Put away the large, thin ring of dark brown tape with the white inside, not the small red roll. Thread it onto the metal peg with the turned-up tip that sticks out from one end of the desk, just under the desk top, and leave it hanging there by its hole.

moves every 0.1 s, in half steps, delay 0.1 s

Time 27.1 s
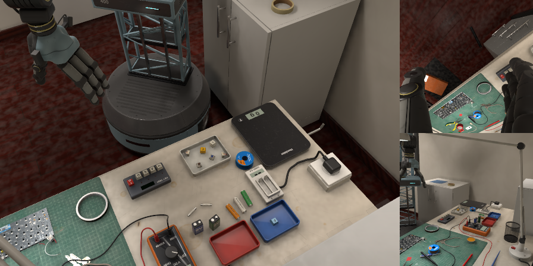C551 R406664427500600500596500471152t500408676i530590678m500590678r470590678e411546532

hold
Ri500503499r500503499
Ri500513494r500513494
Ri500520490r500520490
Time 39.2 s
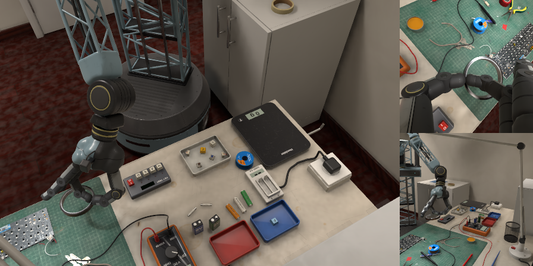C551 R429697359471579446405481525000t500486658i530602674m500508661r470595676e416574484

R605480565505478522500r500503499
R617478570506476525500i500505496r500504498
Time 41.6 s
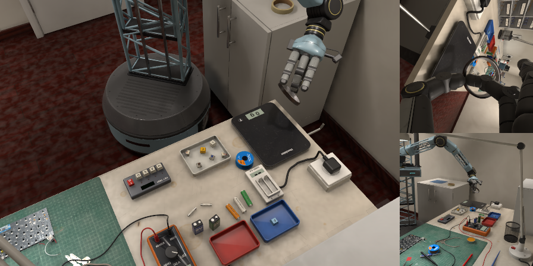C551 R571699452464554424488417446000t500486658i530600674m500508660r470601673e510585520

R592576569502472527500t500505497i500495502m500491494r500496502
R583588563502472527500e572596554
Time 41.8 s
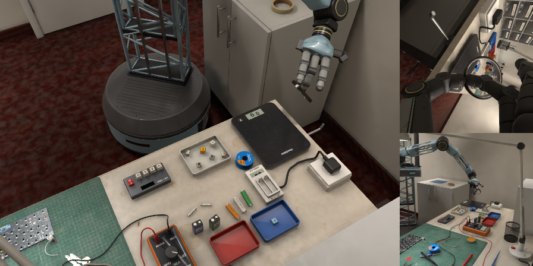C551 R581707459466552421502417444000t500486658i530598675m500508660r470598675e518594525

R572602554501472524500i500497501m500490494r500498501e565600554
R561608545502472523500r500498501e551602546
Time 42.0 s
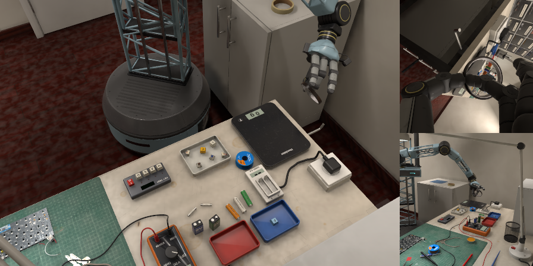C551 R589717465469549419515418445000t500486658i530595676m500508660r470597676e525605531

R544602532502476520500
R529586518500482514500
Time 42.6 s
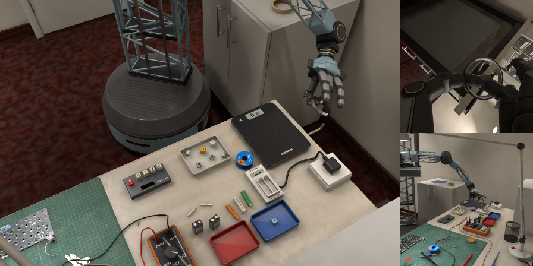C551 R597737470474546415534422447000t500486658i530595676m500507660r470596676e531624537

Rt500503499i500502499m500495498r500501499
Ri500505498r500505497
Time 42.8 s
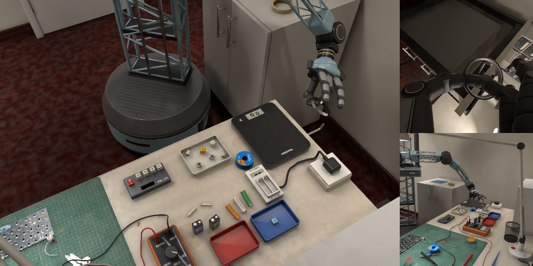C551 R597737470475547415534422447000t500486658i530595676m500507661r470595676e531624537

Ri500507497m500495497r500507496
Ri500506497r500507497
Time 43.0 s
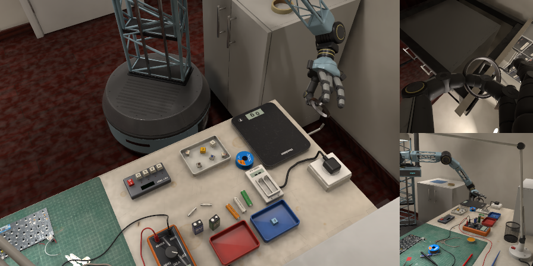C551 R597737470475547415534422447000t500486658i530599674m500508661r470599674e531624537

hold
R498498499i500503498r500503499
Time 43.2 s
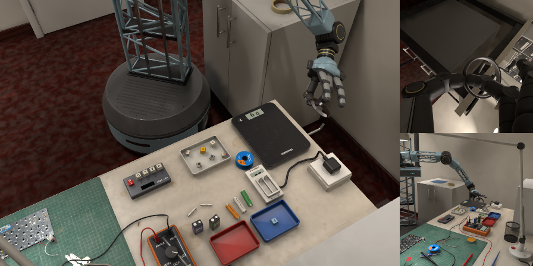C551 R597737470475547415534422447000t500486658i530602673m500508661r470604672e531624537

hold
hold
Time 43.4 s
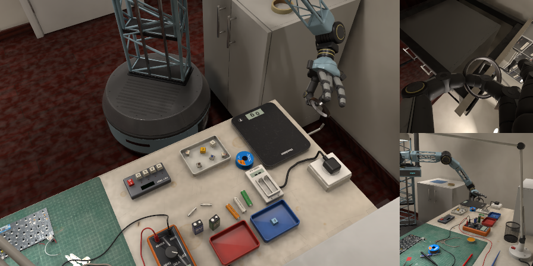C551 R596737470475547415533422447000t500486658i530604672m500508661r470605672e531624537

hold
R501500494
R507502485
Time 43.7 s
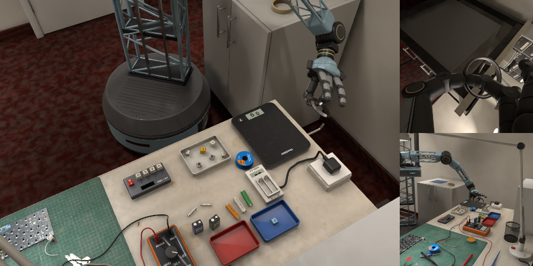C551 R596737470475547415534422447000t500486658i530604671m500508661r470605672e531624537

R510504473
R509504463
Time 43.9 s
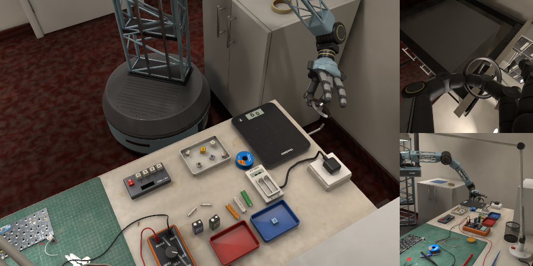C551 R597737468475547415533422447000t500486658i530604671m500507661r470605672e531626536

R505504458
R499504457
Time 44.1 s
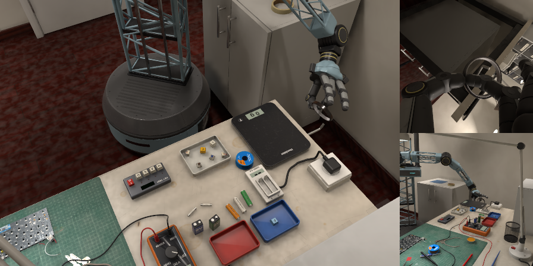C551 R598738464474547415533422447000t500486658i530604671m500507661r470605672e530628535

R487504461
R474504465
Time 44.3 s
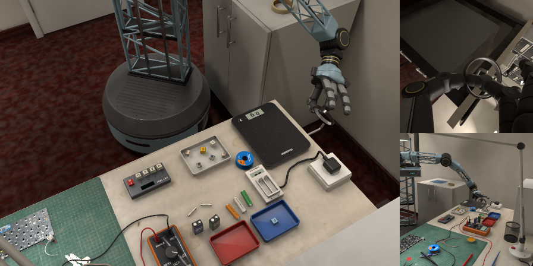C551 R598738460474547415533422447000t500486658i530604671m500507661r470605672e529629534

R467502473
R463502477
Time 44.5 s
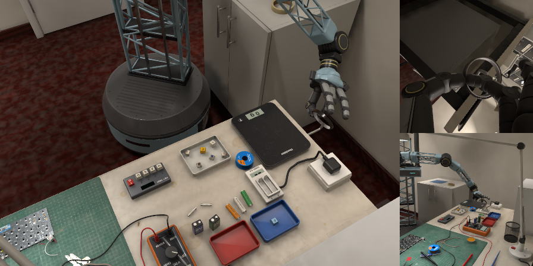C551 R595739456475547415534422447000t500486658i530604671m500507661r470605672e528628531

R466510479
R470518479
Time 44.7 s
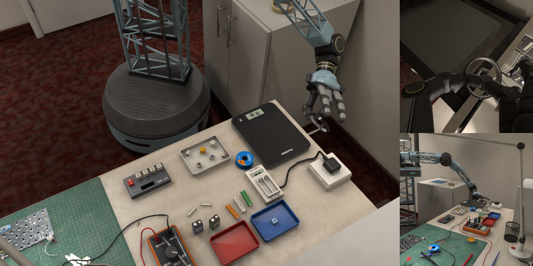C551 R591739454475547415534422447000t500486658i530604671m500507661r470605672e527626529

R480530483
R490536486
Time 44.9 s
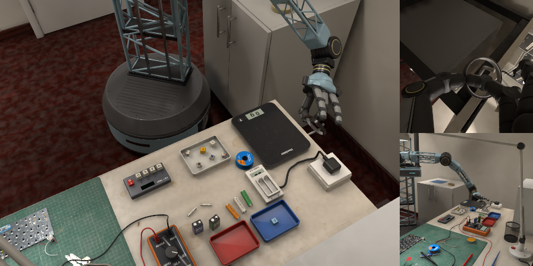C551 R588742452475547415533422447000t500486658i530604671m500507661r470605672e526628528

R497534493
R498528496
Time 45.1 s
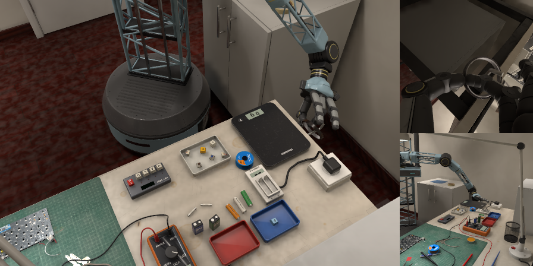C551 R588745451475547415533422447000t500486658i530604671m500507661r470605672e526632528

R498518499
R498512499
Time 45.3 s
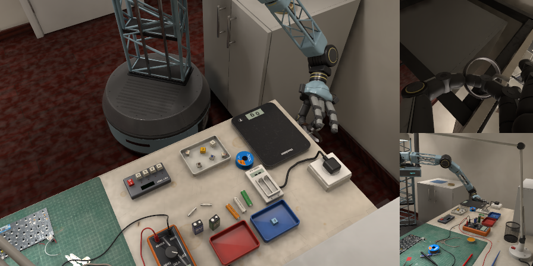C551 R588748450475547415534422447000t500486658i530604671m500507661r470605672e526634528

hold
R500500500
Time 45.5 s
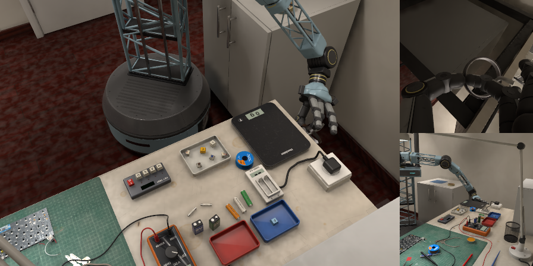C551 R588749450475547415534422447000t500486658i530604671m500507661r470605672e526635528

hold
hold
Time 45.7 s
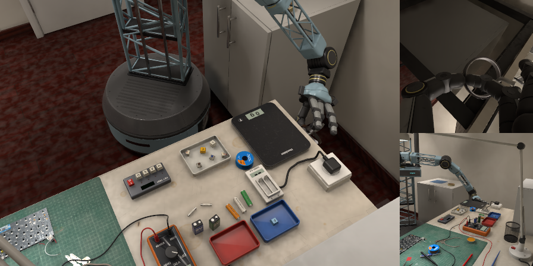C551 R588749450475547415534422447000t500486658i530604671m500507661r470605672e526635528

R499498502t500502499i500501500m500496497r500501499
R501498503t500501500i500501500m500499499r500500499
R502496504t500499500i500499500m500501500r500500501
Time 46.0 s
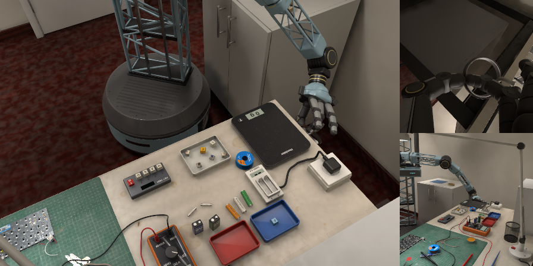C551 R588749450475547415534422447000t500486658i530605671m500508661r470605672e526634528

R501496506i500499500
R502494508t500498500i500503498m500503500r500503498
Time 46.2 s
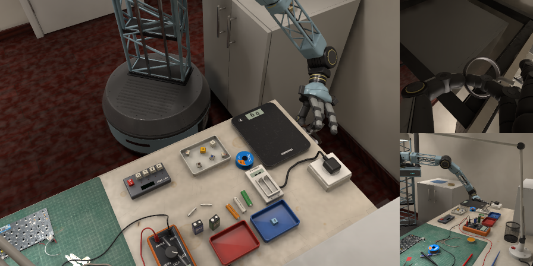C551 R588749451475547415534422447000t500485658i530604672m500508661r470606671e526634528

R504494512t500495500i500512493m500507500r500510493
R511488521t500492499i500515490m500510499r500513490
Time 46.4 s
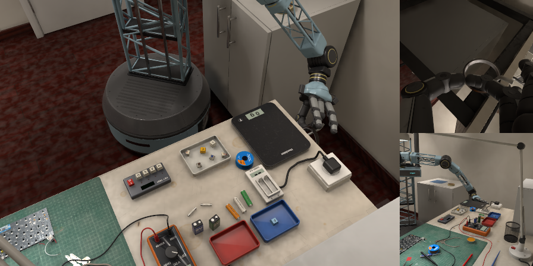C551 R588748452475547415534422447002t500484658i530606670m500510661r470605672e526633529

R516482531t500490500i500513490m500511499r500511492
R525474544t500488501i500509493m500511500r500507495
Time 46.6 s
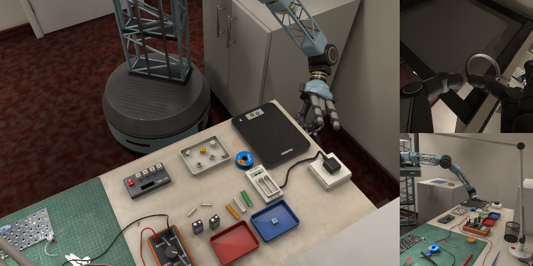C551 R590747454475547415534422447013t500480658i530616664m500516660r470613667e527632530

R529470551t500488500i500506495m500511500r500504497
R535464554t500493500r500505496
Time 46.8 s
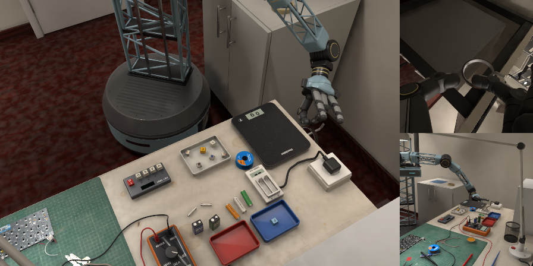C551 R592744459475547415533422447026t500473658i530622659m500523660r470616664e529630532

R535462550t500497500r500506495
R533466546i500501499r500506495e519482530
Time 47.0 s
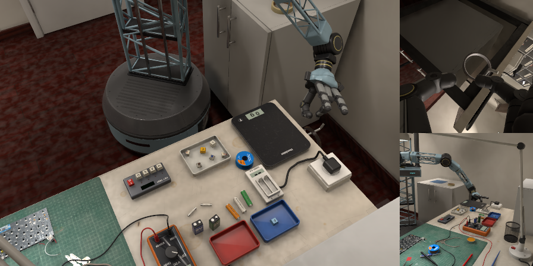C551 R596741464475547415533422447036t500469658i530623658m500527660r470618663e530628535

R529472541t500501500r500505495
R520476529
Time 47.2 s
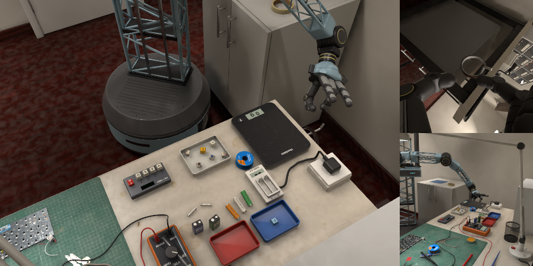C551 R599738469475547415534422447037t500468658i530624657m500528660r470622659e532626538

R511484516r500503497
R506494506r500503497
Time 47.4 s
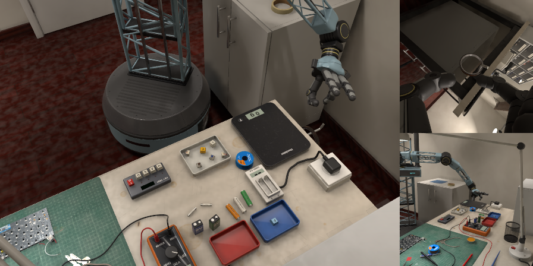C551 R601735471475547415534422447036t500469658i530624657m500528660r470620661e532626539

Rr500503497
R500500500r500503497
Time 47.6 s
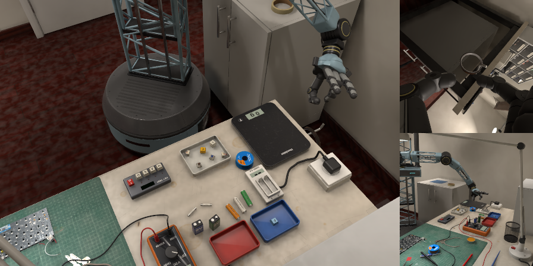C551 R602735472475547415533422447036t500469658i530624657m500528660r470621661e533626539

Rr500503497
Rr500503497
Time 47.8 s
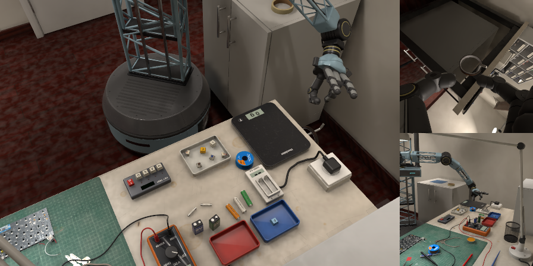C551 R602735472475547415534422447036t500469658i530624657m500528660r470619662e533626539

hold
Rr500503497
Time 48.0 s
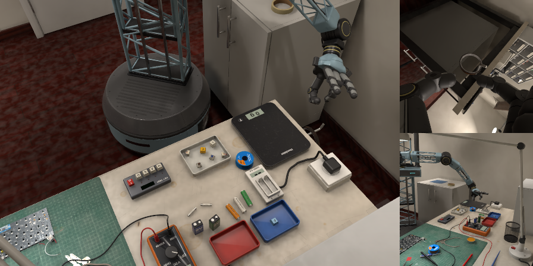C551 R602735472475547415534422447036t500469658i530624657m500528660r470618663e533626539

Rr500503497
Rr500503497
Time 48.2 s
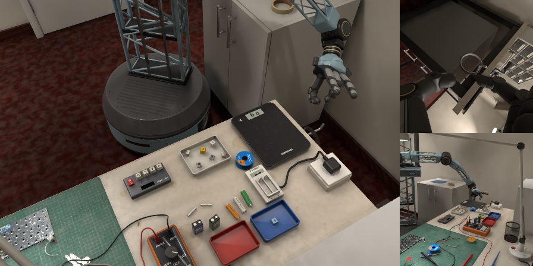C551 R602735472475547415534422447036t500469658i530624657m500528660r470617663e533626539

Rr500504496
hold
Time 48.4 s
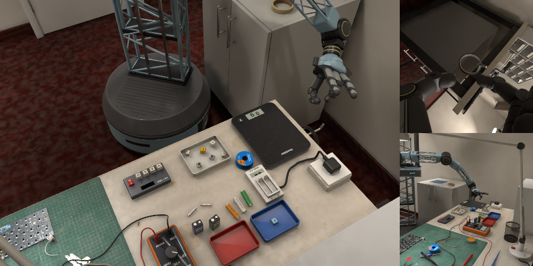C551 R602735472475547415534422447036t500469658i530624657m500528660r470616665e533626539

Rr500506495
hold
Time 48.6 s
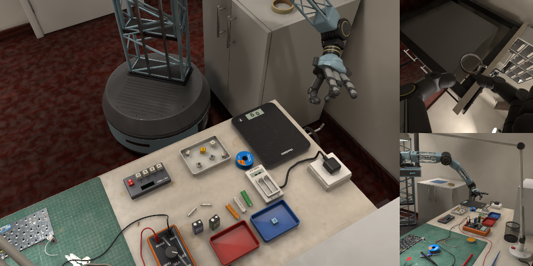C551 R602735472475547415534422447036t500469658i530624657m500528660r470615665e533626539

hold
Rr500505496
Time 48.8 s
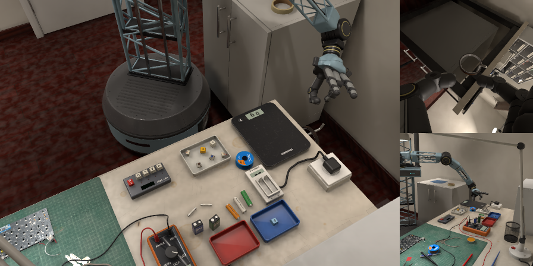C551 R602735472475547415534422447036t500469658i530624657m500528660r470618663e533626539

Rr500505496
Rr500505496
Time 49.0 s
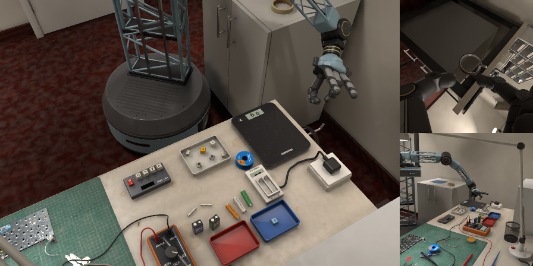C551 R602735472475547415534422447036t500469658i530624657m500528660r470619662e533626539

Rr500504496
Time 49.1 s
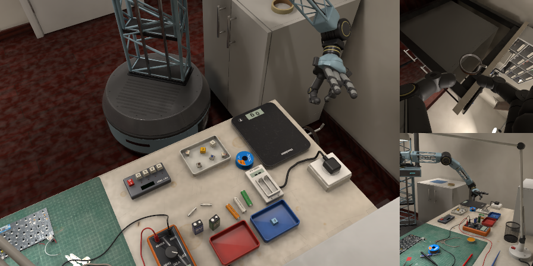C551 R602735472475547415534422447036t500469658i530624657m500528660r470621660e533626539

done
